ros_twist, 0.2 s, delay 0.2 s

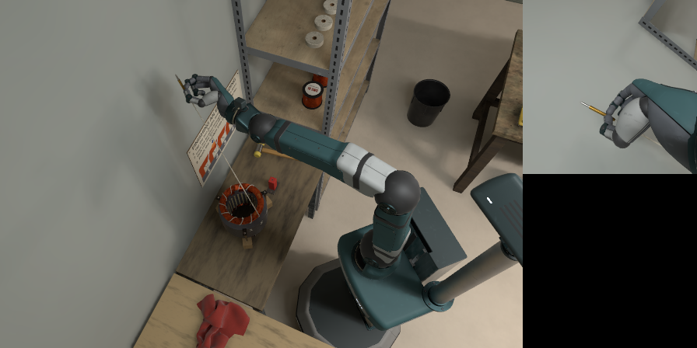R 446 -485 1703, 94 -29 16, -28 -96 -7, 0, tips 18 36 106, 19 52 108, 7 44 66. Base. Camera 444 246 2517, -11 -46 -88, -94 35 -6

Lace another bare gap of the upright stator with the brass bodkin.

twist: {linear: {x: -0.017, y: -0.001, z: -0.185}, angular: {x: -0.37, y: 0.95, z: -0.13}}
gripper: {position: 0.000}
thumb: {thumb_x: -0.002, thumb_y: 0.005, thumb_z: 0.000}
index: {index_x: 0.001, index_y: -0.006, index_z: 0.003}
middle: {middle_x: 0.000, middle_y: 0.005, middle_z: -0.002}
cmd_vel: {linear: {x: 0.000, y: 0.000}, angular: {z: 0.00}}
